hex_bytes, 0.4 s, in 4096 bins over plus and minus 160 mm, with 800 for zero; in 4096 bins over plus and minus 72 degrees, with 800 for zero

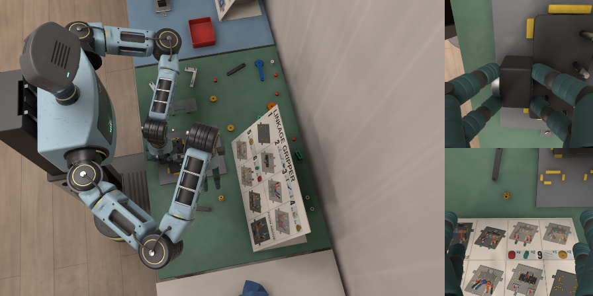R -61 1091 372, 0 100 0, -18 0 98, 112, tips 19 -66 131, 19 66 131, -19 66 131, -19 -66 131. L -241 1321 495, -5 100 -1, 98 5 18, 26, tips 19 18 130, 19 -25 130, -19 -25 130, -19 18 130. Base. Camera 1371, -1 93 37, 100 2 0

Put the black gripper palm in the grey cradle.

8008008008008008000008008008008008008008008008008008008007F480480A800800800E6380080B80D800800800800800800800800800800800800
